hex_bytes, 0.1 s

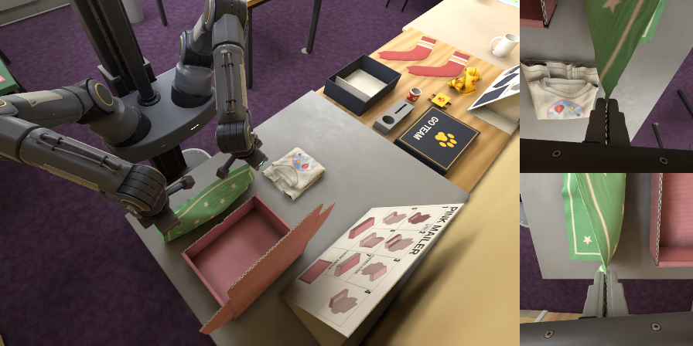R -236 674 287, -10 99 11, 68 15 -72, 2. L -6 679 502, 20 90 40, -72 -14 68, 1. Base. Camera 832, 1 83 55, 100 -2 0

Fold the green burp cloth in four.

80585D8488198007FFFFF8297A28407E47FF7FAFF2800800800
